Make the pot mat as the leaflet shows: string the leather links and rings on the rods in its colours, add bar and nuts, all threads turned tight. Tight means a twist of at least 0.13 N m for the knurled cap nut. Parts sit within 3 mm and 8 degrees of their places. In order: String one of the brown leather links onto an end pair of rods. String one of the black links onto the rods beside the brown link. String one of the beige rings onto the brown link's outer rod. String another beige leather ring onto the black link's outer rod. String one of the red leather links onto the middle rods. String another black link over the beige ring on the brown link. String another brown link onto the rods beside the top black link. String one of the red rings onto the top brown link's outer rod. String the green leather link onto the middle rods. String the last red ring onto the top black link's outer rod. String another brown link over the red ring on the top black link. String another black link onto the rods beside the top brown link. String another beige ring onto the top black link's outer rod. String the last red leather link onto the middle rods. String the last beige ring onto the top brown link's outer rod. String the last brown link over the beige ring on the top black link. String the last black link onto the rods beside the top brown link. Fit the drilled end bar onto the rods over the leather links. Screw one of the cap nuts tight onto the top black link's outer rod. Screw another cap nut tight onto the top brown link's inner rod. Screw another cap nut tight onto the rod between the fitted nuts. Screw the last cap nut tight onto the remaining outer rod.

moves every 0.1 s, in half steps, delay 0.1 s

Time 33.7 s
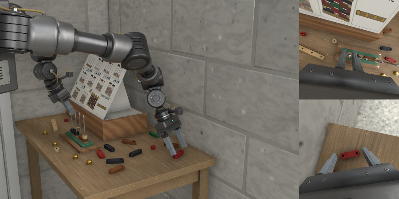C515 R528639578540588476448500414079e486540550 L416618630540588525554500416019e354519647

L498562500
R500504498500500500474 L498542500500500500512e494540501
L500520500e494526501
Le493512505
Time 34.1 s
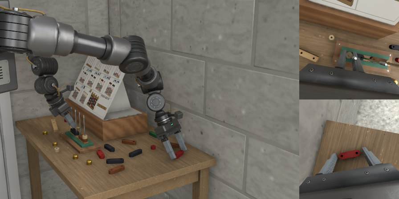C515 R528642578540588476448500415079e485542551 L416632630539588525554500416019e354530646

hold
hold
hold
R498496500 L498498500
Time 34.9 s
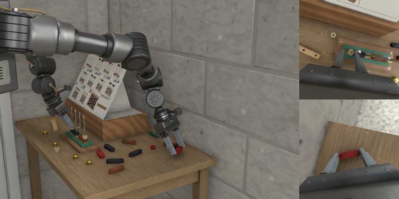C515 R526637579541588477450500414063e487539550 L412630629539588526555500416031e352529648

R415436532500474500500 L444476590500456500500e461474528
R405446536498472500500 L461486611500444500500e475484514
R398458537498470500500e484454532 L474486619500436500500e489486506
R398466537500468502500e476452543 L480482616500432500500e495492503
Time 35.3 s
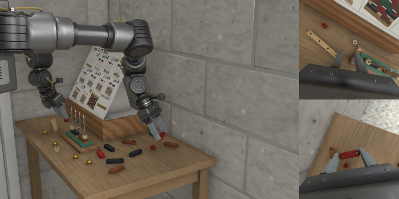C515 R506624586545588486469501405063e488526551 L402625651527588538582500443034e344524653

R398470537500466502500e472458546 L482472615500430500500e502492498
R398468537498466502500e463458552 L481466610500432500500e507490497
R398468537498464500500e458462554 L482468606502440500500
R398470537500464500500e449458558 L483476599502450502500
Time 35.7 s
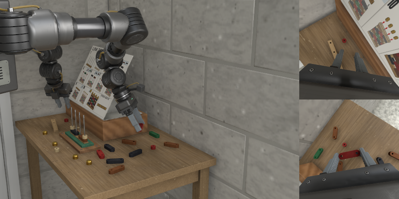C515 R486618594547588497493500400063e481517561 L398619674507588546599499486034e345522653

R400472538500464500500e446456556 L488496571500464502500
R398470537500464502500e442464555 L493510543500478500500
R401468536498466502500e443468549 L497510518
R396468537500466500500e430458553 L499504506502498500500
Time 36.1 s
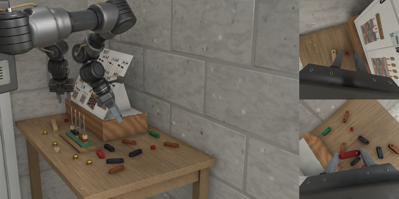C515 R465612601546588508518500402063e470510572 L396619684498589546600500504034e347524652

R398470537500466500500e422458552
R396468539500466500500e423464546
R394470541500468500500e424476542
R394474539500470500500e425480538
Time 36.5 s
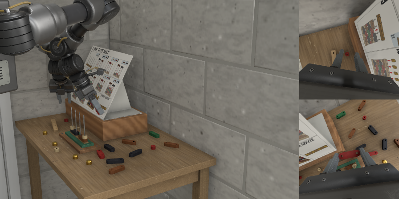C515 R444605609543588519540500408063e454502581 L396619684498588547600500504034e347525652

R401486536500476502500e419476535
R418496531500482502500e422480529
R446506521500488500500
R470516511500492500500
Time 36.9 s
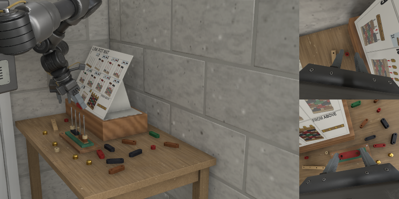C515 R427604615540588524553500415063e439499587 L396619684498588547600500504034e347525652

R489514504
L502500498
R500500500
hold
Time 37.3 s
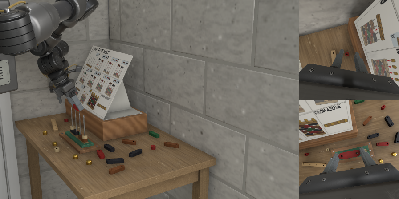C515 R426606616539588525554500416063e438501588 L396620684498588547600500504034e347525652

R498500500
hold
hold
R500500498
R500500498
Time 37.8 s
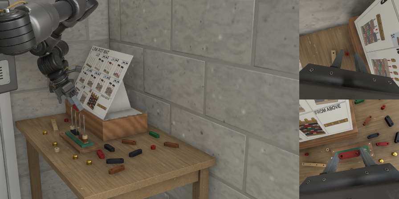C515 R425606615539588525554500416063e438501588 L396620684498588547600500504034e347525652

hold
hold
R500504500
R500508500
R500512500
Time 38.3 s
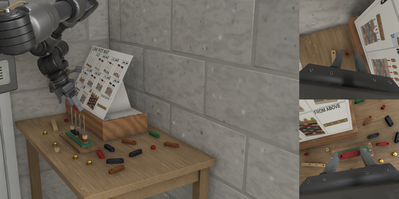C515 R425607615540588525554500416063e438502588 L396619684498588547600500504034e347525652

R500514500
R500512498
hold
hold
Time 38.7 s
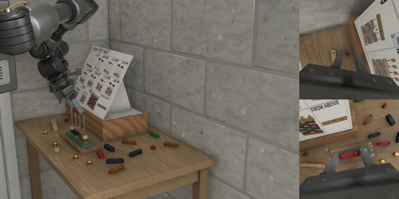C515 R426609615540588525554500416063e438504588 L396620684498588547600500504034e347525652

R500498500
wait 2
R500514500
R500530500
R500554500
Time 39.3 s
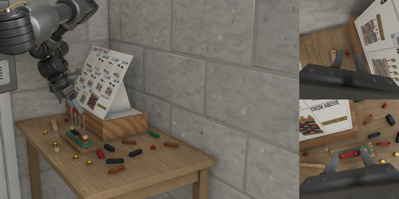C515 R426611615540588525554500416063e438506589 L396619684498588547600500504034e347525652

R500570500e501568506
R500580500e508586501 Le500502500
R500578498e508580499
R500562498e507570495
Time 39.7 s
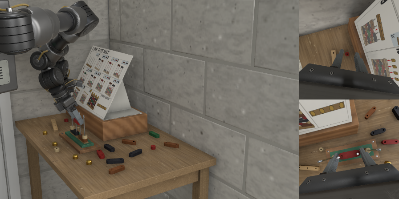C515 R426623616540588525554500416063e439517590 L396619684498588547600500504034e347525652

R498542500502500500512e512556492
R500520500e507534493
Re505512497
hold
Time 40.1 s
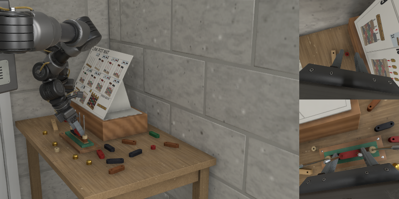C515 R426633615540588525554500416075e440529588 L396619684498588547600500504034e347525652

hold
hold
R490492490
R480484476
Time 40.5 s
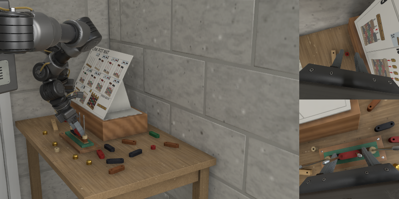C515 R425632615539588525554500416075e440529589 L396620684498588547600500504034e347525652

R476478449500506500500
R485476422500514500503e483484507
R504484403500522500500e480476509
R528494397498530500500e489476506
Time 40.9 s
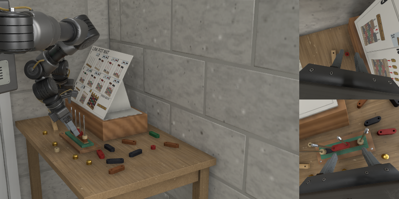C515 R422628601541588523547501412078e437525590 L396619684498588547600500504034e347525652

R550502397498538500500e517492497
R566502408498544500500e543498487
R585500429498548502500e565488475
R597496456498552500500e580474469
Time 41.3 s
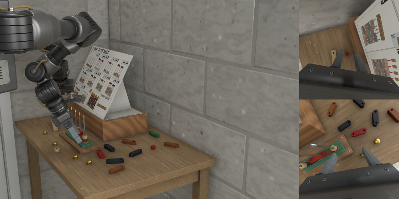C515 R435628583545589510520501402078e444524588 L396619684498588547600500504034e347525652

R605496477498554500500
R607496490500556500500
R606498496500556500500
R606500500500556500500
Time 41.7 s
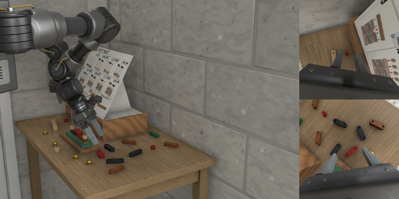C515 R456627580545589491481500402078e462519578 L396620684498588547600500504034e347525652

R605502502500556500500
R603504501498554498500
R597510502498550498500e543520461 Le500498500
R585516502500542500500e534528467
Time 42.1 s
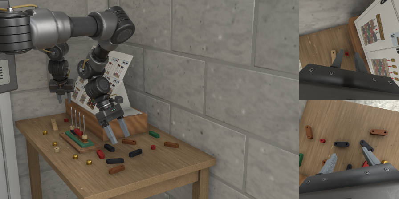C515 R477629581539588474446500416078e474521569 L396619684498588547600500504034e347525652

R561520500500530500500e520528479
R535520500500518498500
R512512500500508498500
hold
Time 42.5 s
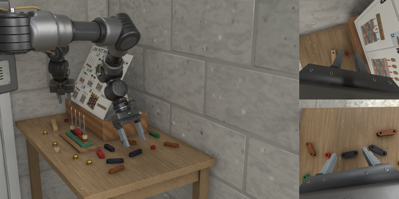C515 R486632581535588468433500426078e476525566 L396620684498588547600500504034e347525652

R500500502
hold
hold
R500514500
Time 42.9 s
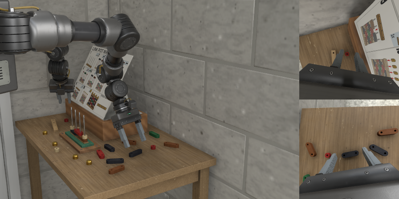C515 R486632581535588469433500425078e476525566 L396619684498588547600500504034e347525652

R498530502500502500500
R498540500e494544501
R500542500e497550495
R500532498
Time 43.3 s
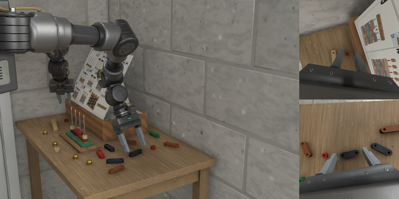C515 R486639581535588468433500426078e475533566 L396619684498588547600500504034e347525652

R500520500502500500474
R500508500
hold
hold
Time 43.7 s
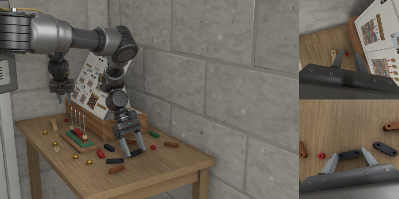C515 R486642581535588469433500426064e475535566 L396619684498588547600500504034e347525652

R500500500
hold
R500496500
R496482501500498500500
R491462505500492500500
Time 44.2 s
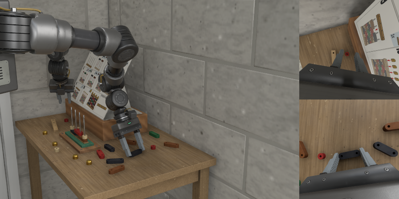C515 R486641581535588469433500426063e475534566 L396620684498588547600500504034e347525652

R469440517500478500500
R444428529500460500500
R422432539498448500500
R413442546498440500500
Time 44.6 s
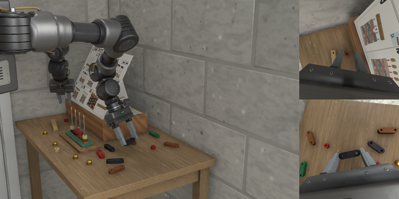C515 R476628586541588478453500412063e474524569 L396619684498588547600500504034e347525652

R410446552500434500500e450452546
R414446552500430500500e446446544
R417440549500430500500e440426541
R416438542500430500500e439426534
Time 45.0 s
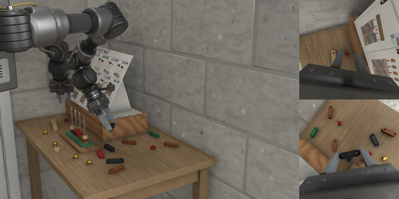C515 R458617597547588500500500400063e462512578 L396620684498588547600500504034e347524651

R410436537500432500500e438430528
R405442534500438500500
R407456531500448500500
R419474525500458500500
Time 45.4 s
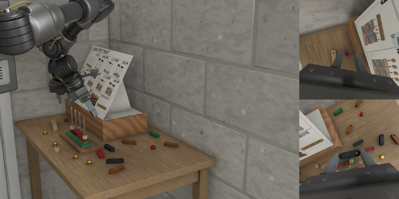C515 R439605604543588520542500409063e450500583 L396619684498588547600500504034e347525652

R444496517500474500500
R470512509500486502500
R489514502
hold
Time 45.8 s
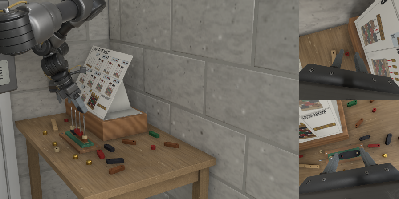C515 R431606606539588525554500416063e446501585 L396619684498588547600500504034e347525652

hold
hold
hold
hold
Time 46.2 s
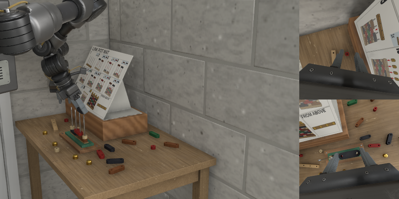C515 R432606606539588525554500416063e446501585 L396619684498588547600500504034e347525652

R500504502
R500508502
R500514500
R500516498
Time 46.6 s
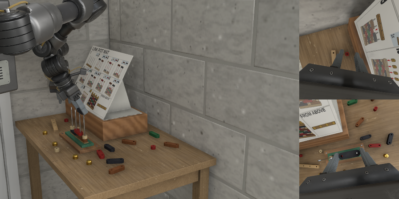C515 R432607606539588525554500416063e446502585 L396619684498588547600500504034e347525652

hold
hold
hold
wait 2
R500512500
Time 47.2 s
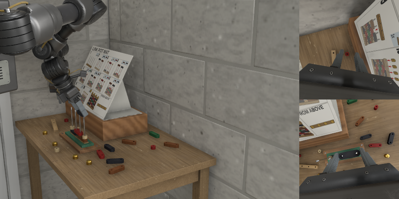C515 R432609606539588525554500416063e446504586 L396619684498588547600500504034e347525652

R500526500
R498546500
R498560500
R500568500e490558510
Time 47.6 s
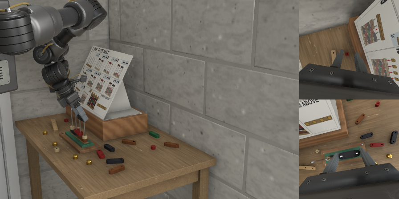C515 R431617606539588525554500416063e446512587 L396619684498588547600500504034e347525652

R500568500
R500552500
R500536498500498500512
R500518498
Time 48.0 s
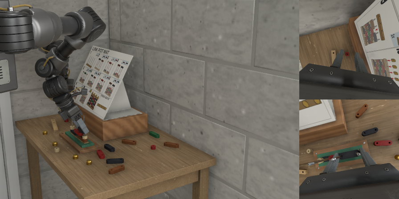C515 R432628606539588525554500416063e444521587 L396620684498588547600500504034e347524652

R498506500500500500500
hold
hold
hold
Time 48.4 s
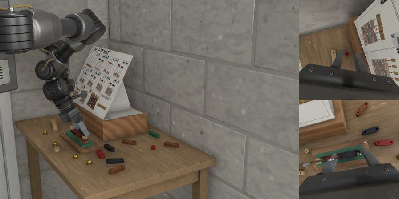C515 R431629606539588525554500416075e444522588 L396619684498588547600500504034e347524652

R490490488
R481482470
R488476441500494500500
R506476416500486500503
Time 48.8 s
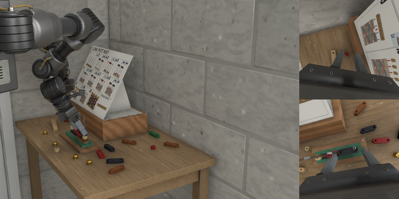C515 R429626600539588526555500417075e443520588 L396620684498588547600500504034e347524652

R542486410500478500500
R570500423500474500500e577502464
R592512463500470500500
R600514507498470500500
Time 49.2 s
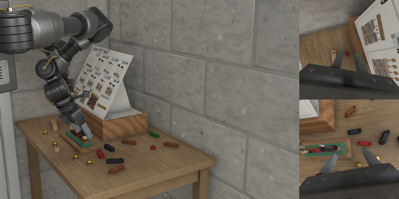C515 R441625586534588533569500428078e458520581 L396620684498588547600500504034e347525652

R598510545500470500500
R590506564500468500500e635506363
R587504574502468500500e608526364
R590502578502470500500e587542373
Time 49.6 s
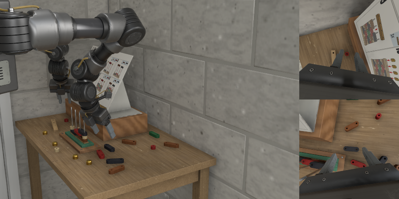C515 R460627597527588538583499444078e486522555 L396619684498588547600500504034e347524652

R589508574502472500500e558548398
R584512567502476500500e529536438
R563520549502484500500e513524470
R535522530502490500500
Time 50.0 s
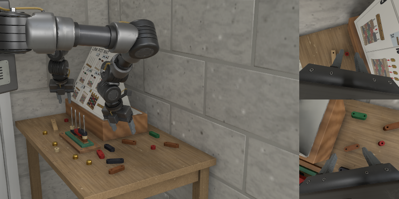C515 R476630610520588542591499458078e494529541 L396619684498588547600500504034e347525652

R514516515
hold
hold
hold
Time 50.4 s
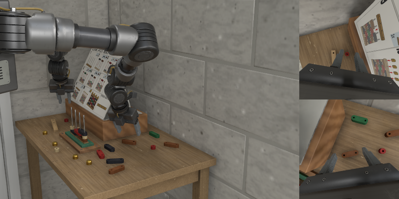C515 R478632611519588543592500460078e494531541 L396619684498588547600500504034e347525652

hold
R500500502
R498500502
R498498502
hold
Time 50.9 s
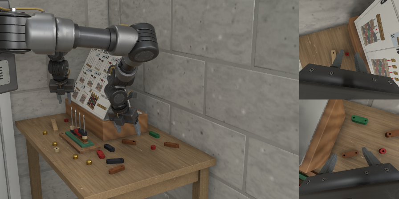C515 R478632612519588543592500460078e493531541 L396619684498588547600500504034e347525652

hold
hold
R500516500500498500500
R500532500
R500542500
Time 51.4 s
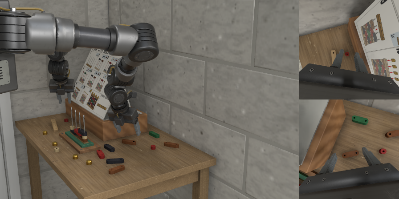C515 R478634612519588543592500461078e493533541 L396619684498588547600500504034e347525652

R500540500
R500532500
R498520498
R500508500
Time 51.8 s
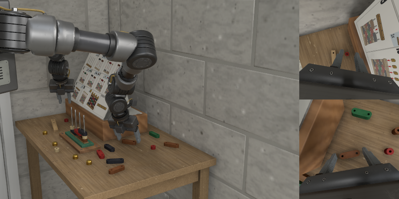C515 R478641612519588543592500461078e492538542 L396620684498588547600500504034e347525652

hold
hold
R500500500500500502474
hold
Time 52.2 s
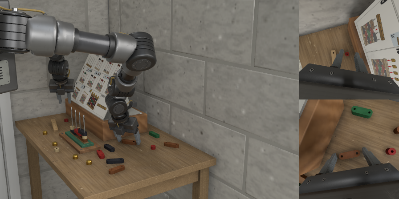C515 R478642612519588543592500461078e492538542 L396619684498588547600500504034e347525652

hold
hold
R498496500
R498482500
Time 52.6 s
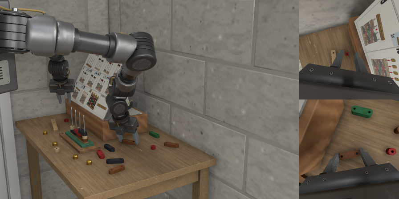C515 R478642612518588543592500461063e492538542 L396619684498588547600500504034e347525652

R494464497500502498500
R483438493500508498500
R465420490498514500500e502448514
R445418487498520502500e490444535
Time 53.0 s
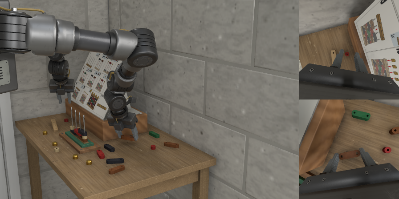C515 R476633611520588543590500457063e493531542 L396620684498588547600500504034e347525652

R427424490498524500500
R415434502498526500500
R410442517498528500500
R410454529498530500500
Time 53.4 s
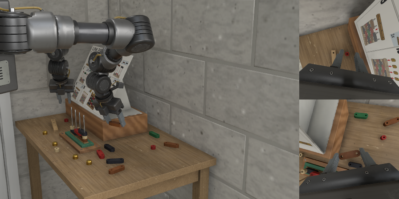C515 R461618610526588539582501443063e485523556 L396619684498588547600500504034e347525652

R408460539500530498500e392460620
R405462543500530498500e370436618
R405460543498528498500e358420606
R404460538498526500500e362428582
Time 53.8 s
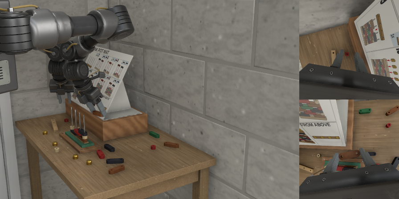C515 R442610617534588533569501428063e461511579 L396620684498588547600500504034e347525652

R405462534500524500500e372444561
R414474528500520500500e385462545
R429486522500516500500e411484532
R453504514500510500500e446504519
